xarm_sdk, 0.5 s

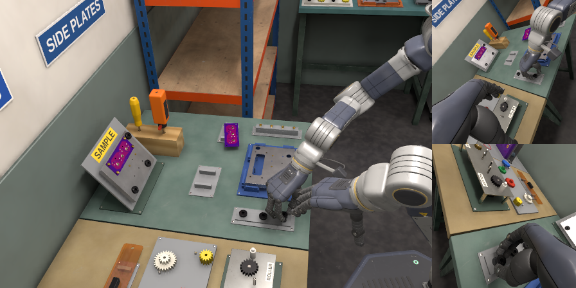R 517 5 36, 0 0 -100, 91 42 0, 15, tips 15 30 125, 24 59 126, 6 62 125, -10 41 60, -21 41 54. L 481 221 252, 0 0 -100, -62 78 0, 96, tips 15 12 123, 21 -106 124, 4 -106 125, -13 -107 122, -28 -104 102. Base. Camera 702 708 864, -2 -78 -63, -100 7 -6
right.set_servo_cartesian([517.5, 5.4, 36.0, -179.8, -0.1, 114.5])
right.set_gripper_position(134)
right.move_thumb(14.6, 30.4, 124.5)
right.move_index(23.6, 59.0, 125.6)
right.move_middle(6.4, 62.2, 125.2)
right.move_ring(-9.7, 41.0, 60.1)
right.move_little(-21.4, 40.7, 54.1)
left.set_servo_cartesian([480.6, 221.0, 252.2, -179.9, -0.1, -141.5])
left.set_gripper_position(850)
left.move_thumb(15.0, 12.0, 123.1)
left.move_index(21.1, -105.7, 124.2)
left.move_middle(4.0, -106.2, 125.3)
left.move_ring(-12.5, -106.9, 121.5)
left.move_little(-28.1, -104.4, 102.2)
base.move(0.0, 0.0, 0.0)

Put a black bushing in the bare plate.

right.set_servo_cartesian([496.0, -75.7, 62.2, -179.8, 0.0, 114.2])
right.set_gripper_position(5)
right.move_thumb(14.6, 36.9, 123.0)
right.move_index(23.0, 56.1, 124.8)
right.move_middle(6.3, 59.6, 124.3)
right.move_ring(-9.7, 42.0, 59.1)
right.move_little(-21.1, 40.7, 53.9)
base.move(0.1, 0.1, 0.0)
